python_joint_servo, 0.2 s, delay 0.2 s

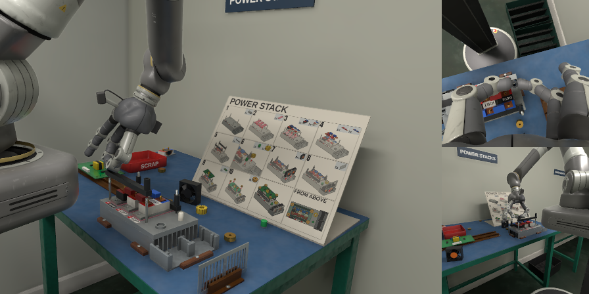R joints 56 32 61 131 -28 65 -61, 347 68 134, -39 29 -87, 54 84 4, 6, tips 0 -18 157, 30 94 176, 0 12 159, -30 94 176. Torso joints 747. Base. Camera -209 -564 391, 84 49 -24, 52 -85 6
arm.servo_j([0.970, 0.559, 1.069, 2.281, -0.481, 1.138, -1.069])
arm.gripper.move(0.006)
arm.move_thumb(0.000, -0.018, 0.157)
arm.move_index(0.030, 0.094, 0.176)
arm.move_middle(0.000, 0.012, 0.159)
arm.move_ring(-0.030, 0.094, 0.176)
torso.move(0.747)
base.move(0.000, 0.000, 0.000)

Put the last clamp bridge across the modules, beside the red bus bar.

arm.servo_j([0.947, 0.578, 1.043, 2.284, -0.492, 1.109, -1.049])
arm.gripper.move(0.000)
arm.move_thumb(0.000, -0.005, 0.149)
arm.move_middle(0.000, -0.009, 0.147)
